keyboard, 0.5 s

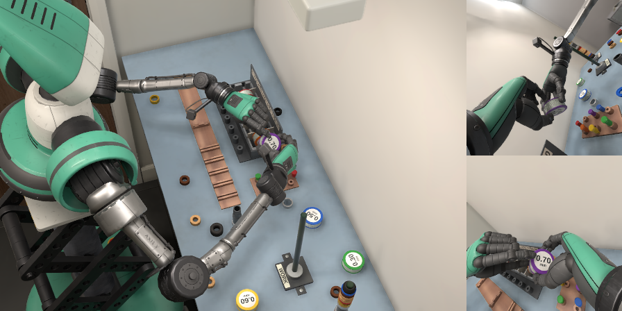R 103 1396 1077, -40 47 78, 89 0 46, 52, tips 15 12 124, 24 79 125, 6 79 125, -10 43 56, -22 42 51. L 81 1374 1097, 69 65 -31, -35 68 64, 21, tips 15 -22 124, 15 -72 126, 7 -43 74, -10 -40 66, -22 -39 59. Base. Camera 1540, 0 80 60, 100 0 0

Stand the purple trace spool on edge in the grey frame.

R> x15 L> d2 f2 x9 thumb 0 -6 0 index -1 7 0
